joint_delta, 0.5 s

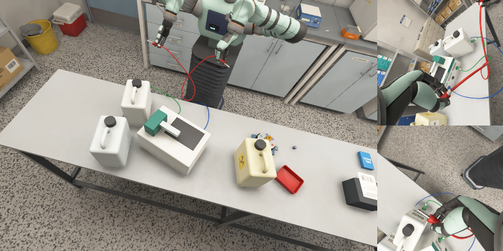R joints 100 69 -62 114 118 -114 -76, 529 -198 282, 93 -4 -36, -37 -7 -93, 10, tips 12 29 105, 20 50 105, 5 52 105. L joints 114 56 -69 90 120 -104 63, 541 121 327, 1 22 -98, -90 42 8, 10, tips 13 -27 105, 21 -49 106, 6 -50 105. Torso joints 250. Base. Camera 1232 197 853, -52 -12 -85, -39 92 11

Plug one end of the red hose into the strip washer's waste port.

R503487496488498497501490t503514496i498490497m501495498 L492503503494497504488490t501487496i498510496m500505498 B548538492
